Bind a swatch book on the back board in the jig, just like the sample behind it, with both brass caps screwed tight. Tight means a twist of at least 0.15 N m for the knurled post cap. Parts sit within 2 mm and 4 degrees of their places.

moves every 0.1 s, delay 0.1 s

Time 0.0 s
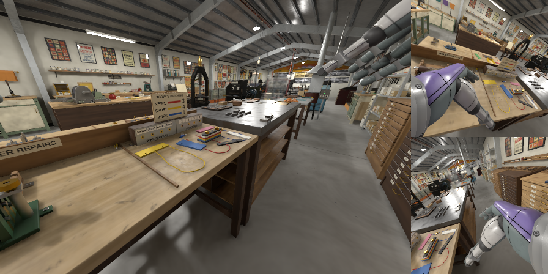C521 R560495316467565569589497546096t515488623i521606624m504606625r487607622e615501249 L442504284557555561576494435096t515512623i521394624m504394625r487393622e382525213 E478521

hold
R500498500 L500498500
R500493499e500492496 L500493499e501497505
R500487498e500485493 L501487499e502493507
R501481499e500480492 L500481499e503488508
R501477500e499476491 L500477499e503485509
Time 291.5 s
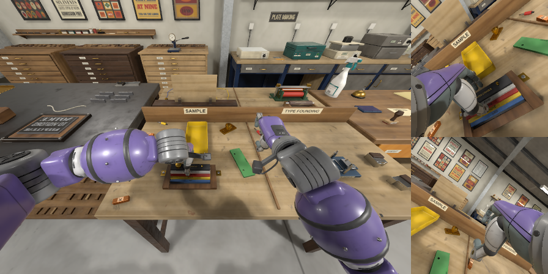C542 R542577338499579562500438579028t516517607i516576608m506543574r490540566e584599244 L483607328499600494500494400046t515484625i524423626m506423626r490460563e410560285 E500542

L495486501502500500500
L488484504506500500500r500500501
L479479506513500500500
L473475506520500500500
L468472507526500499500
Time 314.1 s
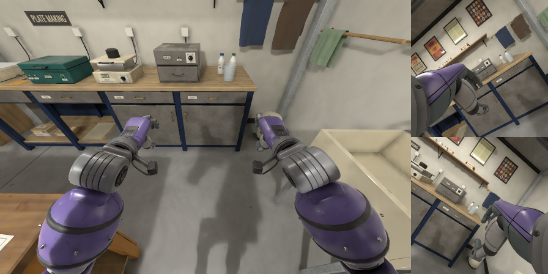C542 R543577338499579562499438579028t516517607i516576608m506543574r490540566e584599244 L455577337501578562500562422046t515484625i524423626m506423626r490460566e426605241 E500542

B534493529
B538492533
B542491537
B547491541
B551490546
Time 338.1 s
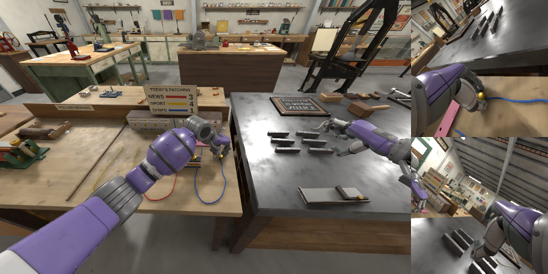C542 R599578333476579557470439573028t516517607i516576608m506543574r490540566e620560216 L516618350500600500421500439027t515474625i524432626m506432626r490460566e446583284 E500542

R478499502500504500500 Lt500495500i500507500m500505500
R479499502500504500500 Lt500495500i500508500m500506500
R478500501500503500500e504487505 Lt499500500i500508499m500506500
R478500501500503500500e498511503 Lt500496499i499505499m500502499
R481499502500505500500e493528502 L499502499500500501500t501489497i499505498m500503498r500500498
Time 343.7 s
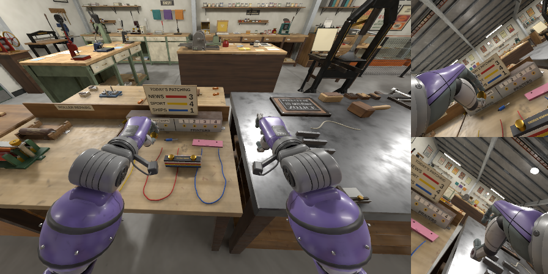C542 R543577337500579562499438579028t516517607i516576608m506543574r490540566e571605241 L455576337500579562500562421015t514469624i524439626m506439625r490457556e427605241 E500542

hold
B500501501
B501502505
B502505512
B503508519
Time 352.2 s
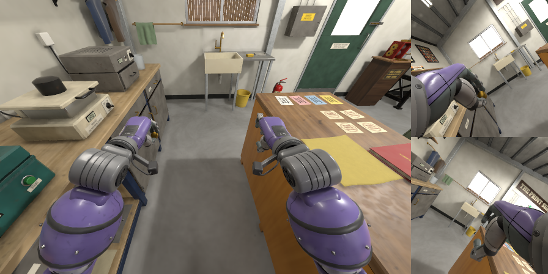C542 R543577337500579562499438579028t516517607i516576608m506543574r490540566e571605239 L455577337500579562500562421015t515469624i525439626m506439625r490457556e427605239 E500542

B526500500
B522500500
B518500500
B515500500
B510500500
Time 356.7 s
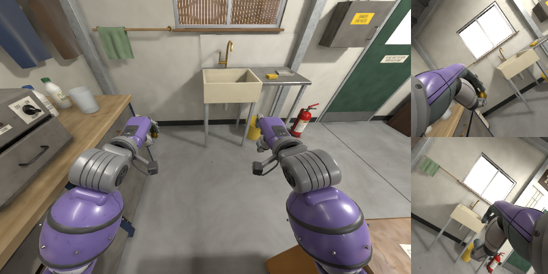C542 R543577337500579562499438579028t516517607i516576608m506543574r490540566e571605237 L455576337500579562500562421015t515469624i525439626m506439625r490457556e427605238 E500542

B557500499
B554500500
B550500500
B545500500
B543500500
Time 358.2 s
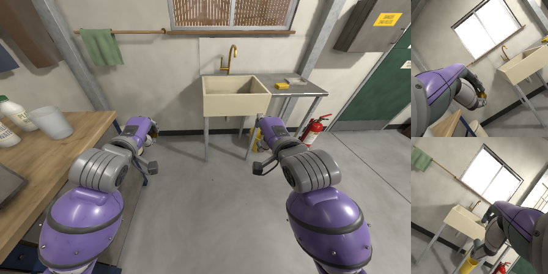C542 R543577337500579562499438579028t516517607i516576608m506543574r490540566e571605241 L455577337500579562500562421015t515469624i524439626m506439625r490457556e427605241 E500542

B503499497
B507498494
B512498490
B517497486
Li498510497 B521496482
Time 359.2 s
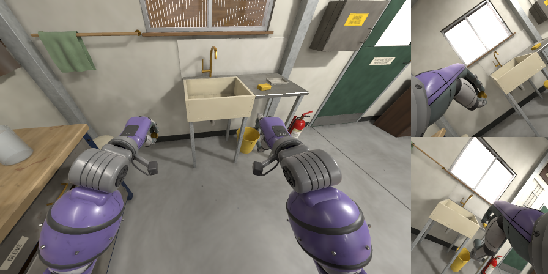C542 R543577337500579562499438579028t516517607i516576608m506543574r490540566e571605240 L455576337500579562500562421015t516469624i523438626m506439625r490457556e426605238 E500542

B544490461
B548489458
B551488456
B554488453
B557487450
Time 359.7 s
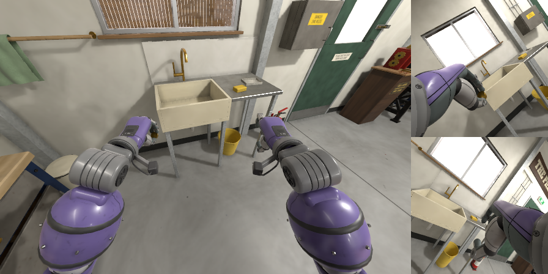C542 R543577337500579562499438579028t516517607i516576608m506543574r490540566e570605239 L455576337500579562500562421015t516469624i523438626m506439625r490457556e426605237 E500542

B559486448
B563485445
Lt501484495 B565485443
B565484443
B568483440
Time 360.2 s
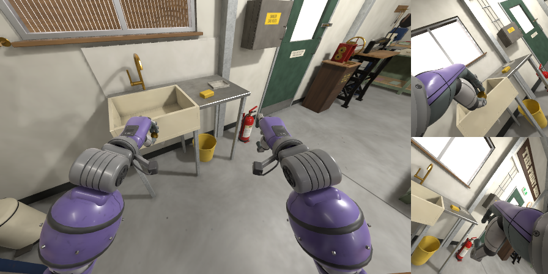C542 R543577337500579562499438579028t516517607i516576608m506543574r490540566e570605239 L455577337500579562500562421015t515469624i523438626m506439625r490457556e426605235 E500542

B568483440
B569483440
B572483437
B572483436
B573482436
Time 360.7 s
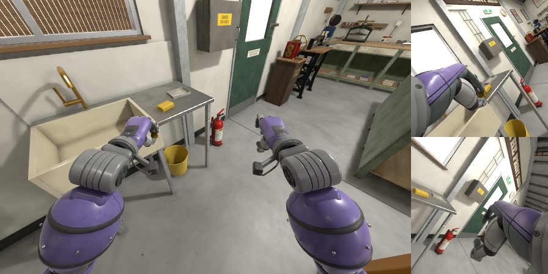C542 R543577337500579562499438579028t516517607i516576608m506543574r490540566e570605239 L455576337500579562500562421015t515469624i523438626m506439625r490457556e426605235 E500542

B572482437
B572482437
B572483437
B571483438
B568483440
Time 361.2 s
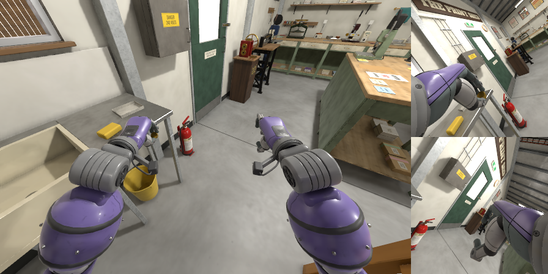C542 R543577337500579561499439579028t516517607i516576608m506543574r490540566e570605238 L455577337500579562500562421015t515469624i523438626m506439625r490457556e426605235 E500542

B568483440
B565485443
B563485445
B562486446
B560486447
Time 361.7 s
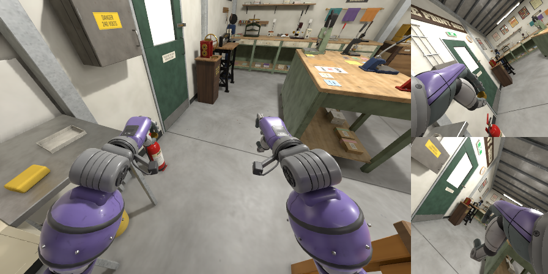C542 R543577337500579562499438579028t516517607i516576608m506543574r490540566e570605239 L455577337500579562500562421015t515469624i523438626m506439625r490457556e426605236 E500542

B557487450
B555487452
B551488456
B548489458
B544490461
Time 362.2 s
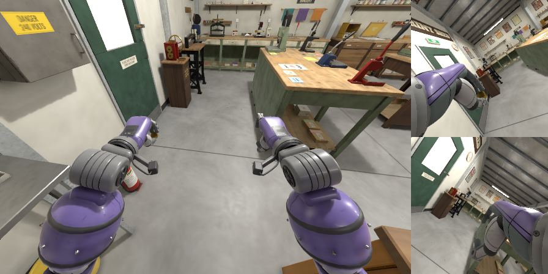C542 R543577337500579562499438579028t516517607i516576608m506543574r490540566e570605239 L455577337500579562500562421015t515469624i523438626m506439625r490457556e426605237 E500542

B540491464
B537493468
B533494471
B529494475
B524495479
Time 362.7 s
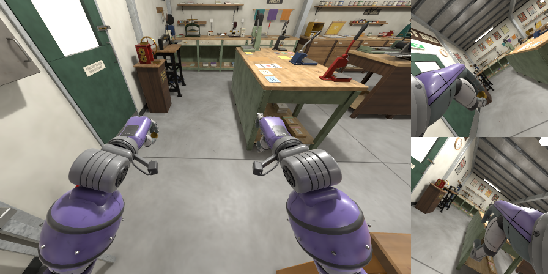C542 R543577337500579561499439579028t516517607i516576608m506543574r490540566e571605240 L455577337500579562500562421015t515469624i523438626m506439625r490457556e427605238 E500542

Lt500485495i499510497 B520496482
B516497486
B512498490
B507498494
B503499497
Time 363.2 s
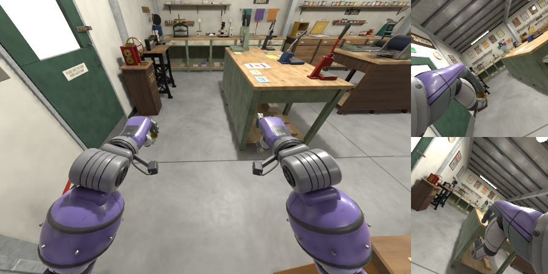C542 R543577337500579561499439579028t516517607i516576608m506543574r490540566e571605240 L455577337500579562500562421015t514469624i524439626m506439625r490457556e427605240 E500542

B503500498
Lt503484495 B506501496
B510502492
B515503488
B519503485
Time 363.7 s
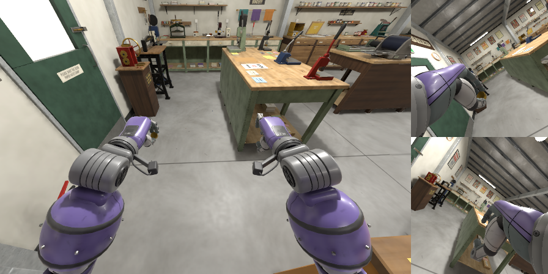C542 R543577337500579562499438579028t516517607i516576608m506543574r490540566e571605241 L455576337500579562500562421015t514469624i524439626m506439625r490457556e427605240 E500542

B524503482
B528504479
B531504476
B535505472
B538505469
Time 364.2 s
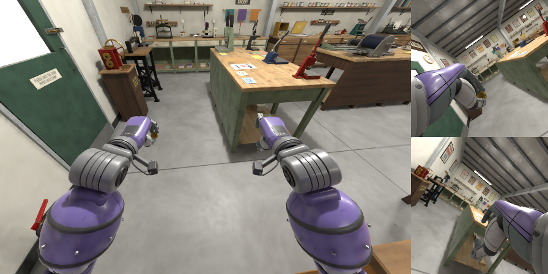C542 R543577337500579562499438579028t516517607i516576608m506543574r490540566e571605240 L455576337500579562500562421015t514469624i524439626m506439625r490457556e427605239 E500542

B542505466
B545506465
B549506462
B552506459
Lt504484495 B556507456
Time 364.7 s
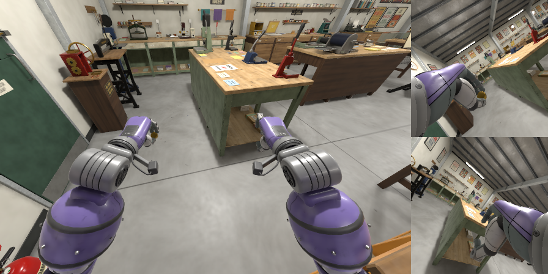C542 R543577337500579562499438579028t516517607i516576608m506543574r490540566e571605239 L455576337500579562500562421015t514469624i524439626m506439625r490457556e427605237 E500542

B559507454
B561507452
B562507451
B566507448
B566507448
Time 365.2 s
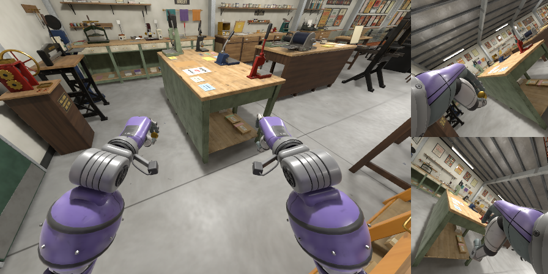C542 R543577337500579562499438579028t516517607i516576608m506543574r490540566e571605239 L455576337500579562500562421015t516469624i524439626m506439625r490457556e427605237 E500542

B568508447
B570508445
B572508443
B571507444
B574507442
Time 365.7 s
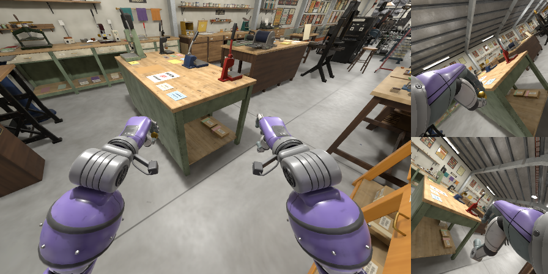C542 R543577337500579562499438579028t516517607i516576608m506543574r490540566e572605238 L455577337500579562500562421015t516469624i524439626m506439625r490457556e427605235 E500542

B574508442
Lt501484495 B573508442
B574508442
B574508442
B572508443
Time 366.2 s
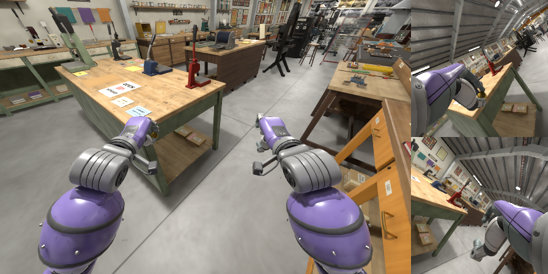C542 R543577337500579562499438579028t516517607i516576608m506543574r490540566e572605238 L455576337500579562500562421015t515469624i524439626m506439625r490457556e427605236 E500542

B572507443
B572507444
B569508446
B567508447
B566507448
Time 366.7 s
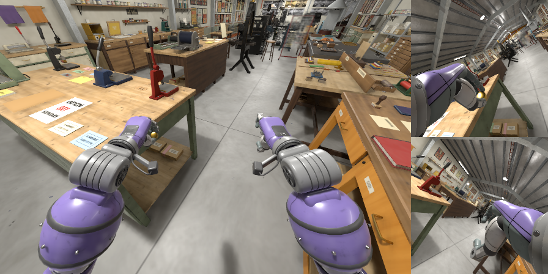C542 R543577337500579561499439579028t516517607i516576608m506543574r490540566e571605238 L455577337500579562500562421015t515469624i524439626m506439625r490457556e427605235 E500542

B564507450
B562507451
B559507453
B557507455
B554507457
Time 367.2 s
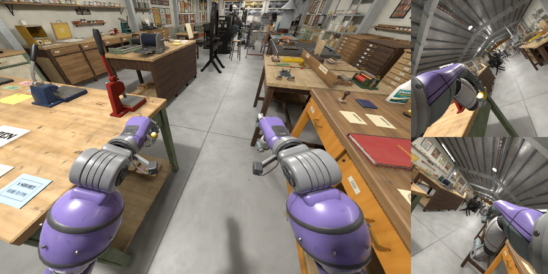C542 R543577337500579561499439579028t516517607i516576608m506543574r490540566e572605239 L455577337500579562500562421015t515469624i524439626m506439625r490457556e427605237 E500542

B553506459
B549506462
B546506464
B542505466
B538505470
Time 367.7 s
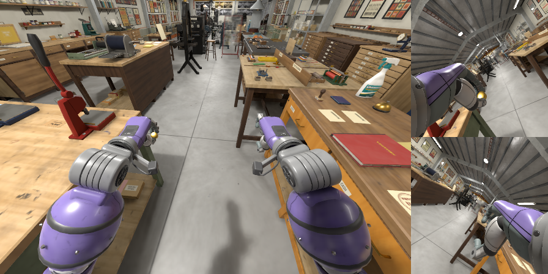C542 R543577337500579561499439579028t516517607i516576608m506543574r490540566e571605239 L455577337500579562500562421015t515469624i524439626m506439625r490457556e427605238 E500542

B534505473
B530504476
B526504479
B522503482
B518503486
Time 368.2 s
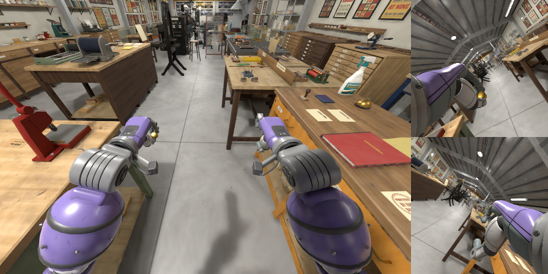C542 R543577337500579561499439579028t516517607i516576608m506543574r490540566e571605240 L455577337500579562500562421015t515469624i524439626m506439625r490457556e427605239 E500542

B515502489
B510501492
B505501496
B502501499
B505500500
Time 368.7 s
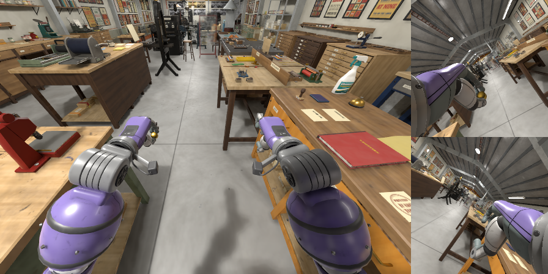C542 R543577337500579561499439579028t516517607i516576608m506543574r490540566e571605241 L455577337500579562500562421015t515469624i524439626m506439625r490457556e427605241 E500542

B511500501
B518501502
B524501502
B530501502
B536502503
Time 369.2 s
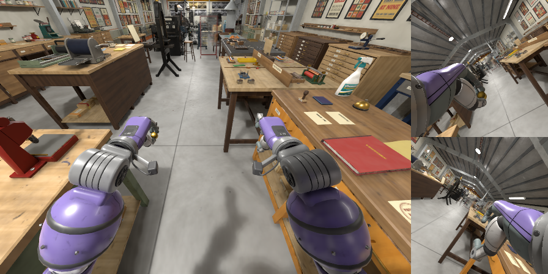C542 R543577337500579562499438579028t516517607i516576608m506543574r490540566e571605239 L455576337500579562500562421015t515469624i524439626m506439625r490457556e427605240 E500542

B541502504
B546502504
B551502504
B554502505
B558503506
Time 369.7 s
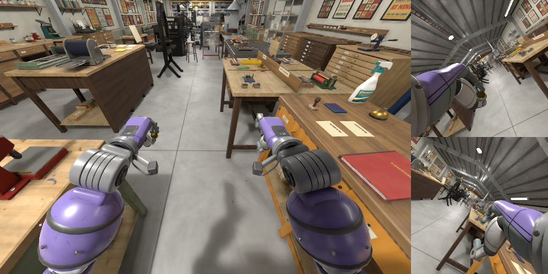C542 R543577337500579562499438579028t516517607i516576608m506543574r490540566e571605238 L455576337500579562500562421015t515469624i524439626m506439625r490457556e427605238 E500542

B562503506
B565503505
B568503506
B570503506
B571503506
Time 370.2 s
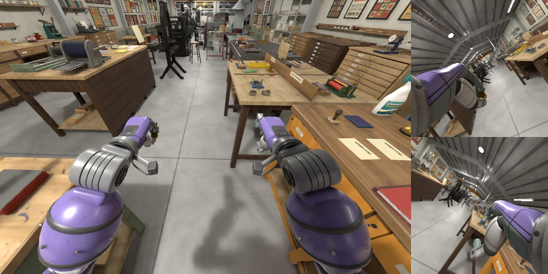C542 R543577337500579562499438579028t516517607i516576608m506543574r490540566e571605237 L455576337500579562500562421015t515469624i524439626m506439625r490457556e427605237 E500542

B572504506
B571504506
B570503506
B569503506
B569503506
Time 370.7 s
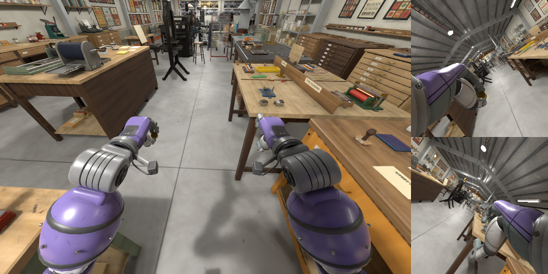C542 R543577337500579562499438579028t516517607i516576608m506543574r490540566e571605237 L455576337500579562500562421015t515469624i524439626m506439625r490457556e427605237 E500542

B567503506
B565503506
B559503506
B557503505
B552502504
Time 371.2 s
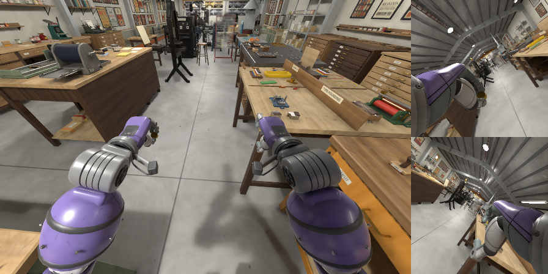C542 R543577337500579561499439579028t516517607i516576608m506543574r490540566e571605238 L455576337500579562500562421015t515469624i524439626m506439625r490457556e427605238 E500542

B548502504
B544502504
B537502503
B531501503
B525501503
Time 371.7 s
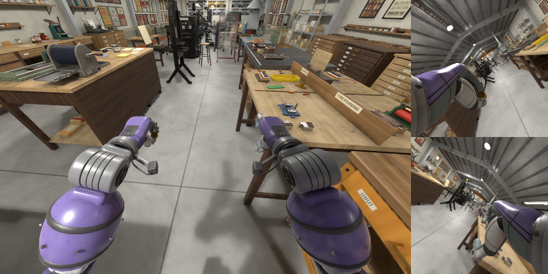C542 R543577337500579561499439579028t516517607i516576608m506543574r490540566e571605239 L455577337500579562500562421015t515469624i524439626m506439625r490457556e427605239 E500542

B519501502
B513500501
B507500500
hold
hold
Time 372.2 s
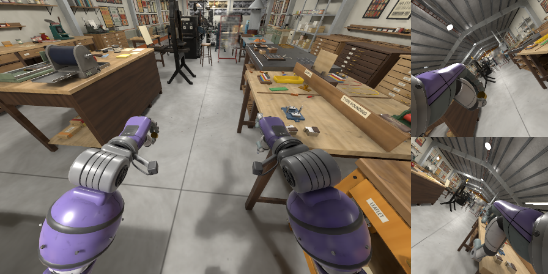C542 R543577337500579561499439579028t516517607i516576608m506543574r490540566e571605241 L455577337500579562500562421015t515469624i524439626m506439625r490457556e427605241 E500542

hold
Lt503484495i498510496
hold
hold
hold
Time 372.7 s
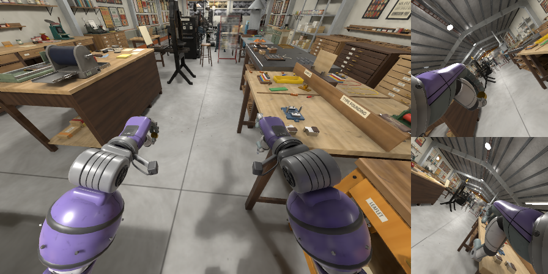C542 R543577337500579562499438579028t516517607i516576608m506543574r490540566e571605241 L455576337500579562500562421015t516469624i524439626m506439625r490457556e427605241 E500542

hold
B503500500
B509501500
B517502500
B524503500
B530504501
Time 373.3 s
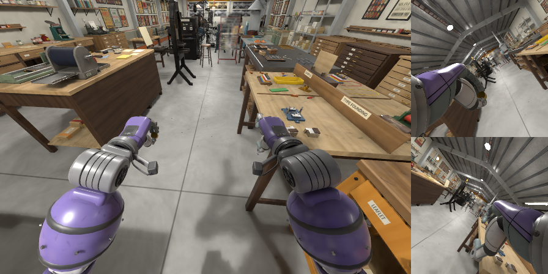C542 R543577337500579562499438579028t516517607i516576608m506543574r490540566e571605242 L455576337500579562500562421015t516469624i524439626m506439625r490457556e427605242 E500542

B536505501
B542505501
B548506500
B552506500
B557507501
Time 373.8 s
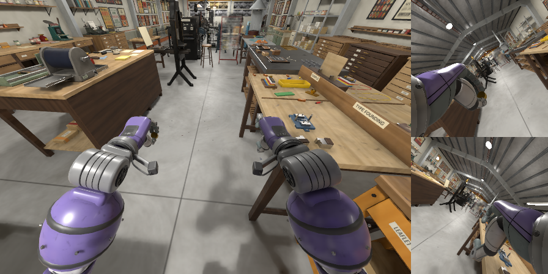C542 R543577337500579562499438579028t516517607i516576608m506543574r490540566e571605241 L455576337500579562500562421015t516469624i524439626m506439625r490457556e427605241 E500542

B561507501
Lt501484495i498510497 B562508501
B567508501
B569508501
B570509501
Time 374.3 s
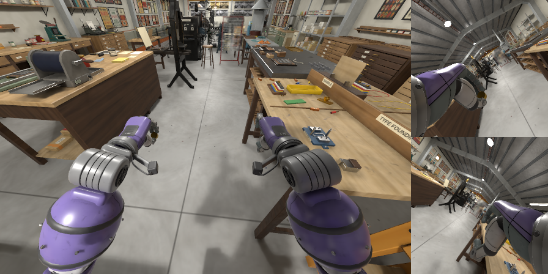C542 R543577337500579562499438579028t516517607i516576608m506543574r490540566e571605242 L455576337500579562500562421015t515469624i524439626m506439625r490457556e427605242 E500542

B570509501
B569508501
B570508501
B569509501
B568509501
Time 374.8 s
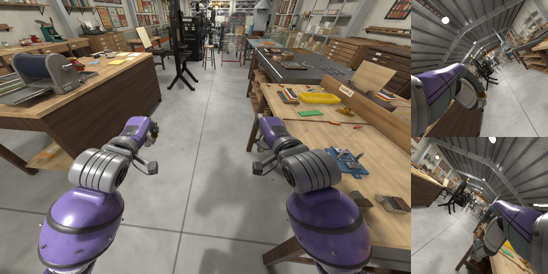C542 R543577337500579562499438579028t516517607i516576608m506543574r490540566e571605241 L455576337500579562500562421015t515469624i524439626m506439625r490457556e427605241 E500542

B564508501
B562507501
B557506500
B553506500
B548506501
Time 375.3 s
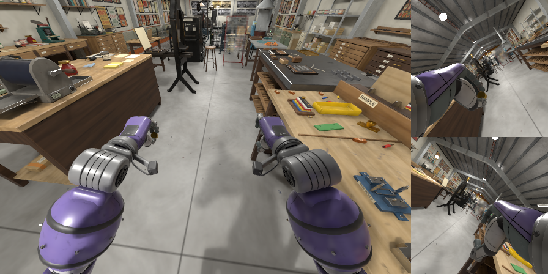C542 R543577337500579562499438579028t516517607i516576608m506543574r490540566e571605241 L455576337500579562500562421015t515469624i524439626m506439625r490457556e427605241 E500542

B544506501
B538505501
B532504500
B526503500
B518502500
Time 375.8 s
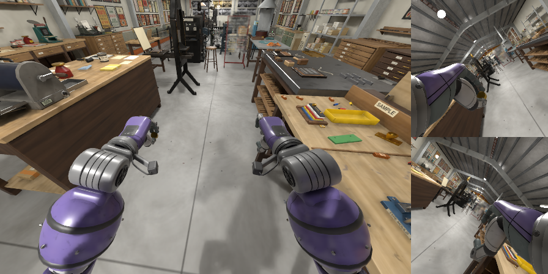C542 R543577337500579561499439579028t516517607i516576608m506543574r490540566e571605241 L455577337500579562500562421015t515469624i524439626m506439625r490457556e427605241 E500542

B512502500
B506501500
B504501499
B509501496
B517502491
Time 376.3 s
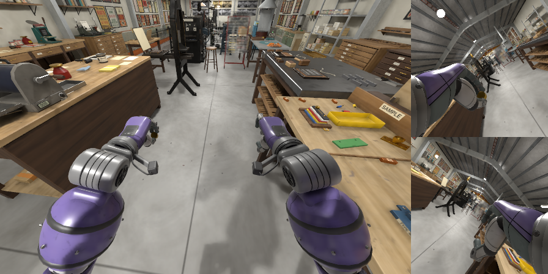C542 R543577337500579562499438579028t516517607i516576608m506543574r490540566e571605241 L455576337500579562500562421015t515469624i524439626m506439625r490457556e427605241 E500542

B525504487
B532506484
B539507481
B545507478
B550507474
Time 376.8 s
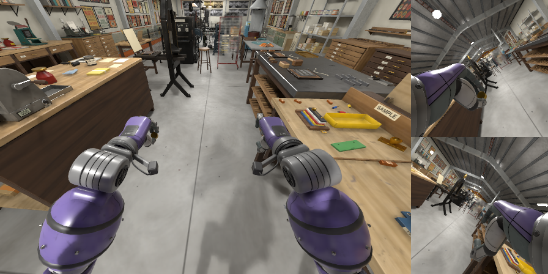C542 R543577337500579562499438579028t516517607i516576608m506543574r490540566e571605241 L455576337500579562500562421015t515469624i524439626m506439625r490457556e427605241 E500542

B556508471
B559509470
B564510468
B565510467
B567510466
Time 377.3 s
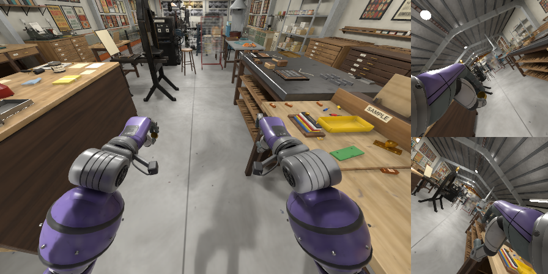C542 R543577337500579562499438579028t516517607i516576608m506543574r490540566e571605241 L455576337500579562500562421015t515469624i524439626m506439625r490457556e427605241 E500542

B569510465
B570510465
B569510465
B568510465
B564509467
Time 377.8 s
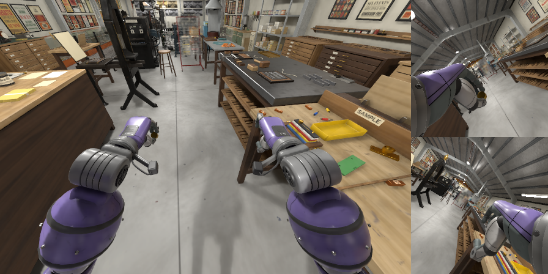C542 R543577337500579562499438579028t516517607i516576608m506543574r490540566e571605241 L455576337500579562500562421015t515469624i524439626m506439625r490457556e427605241 E500542

B560509469
B558509471
B553508473
B547507476
B541506480
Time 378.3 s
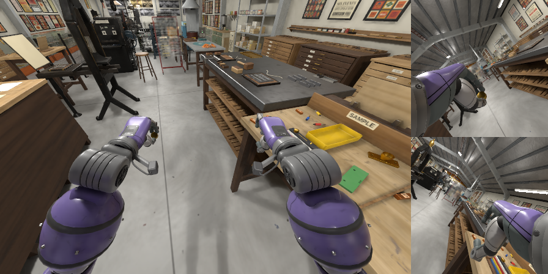C542 R543577337500579561499439579028t516517607i516576608m506543574r490540566e571605240 L455577337500579562500562421015t515469624i524439626m506439625r490457556e427605241 E500542

B535506482
B528505485
B521503489
B513502494
B505501497
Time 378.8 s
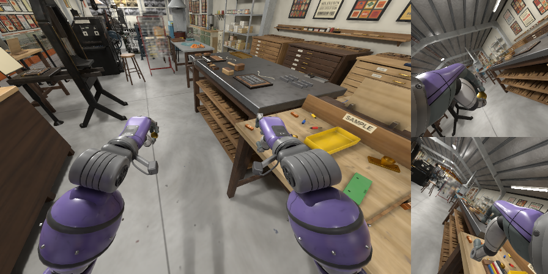C542 R543577337500579561499439579028t516517607i516576608m506543574r490540566e572605240 L455577337500579562500562421015t515469624i524439626m506439625r490457556e427605240 E500542

B502501496
B503502490
B507504481
B512506472
B516508464
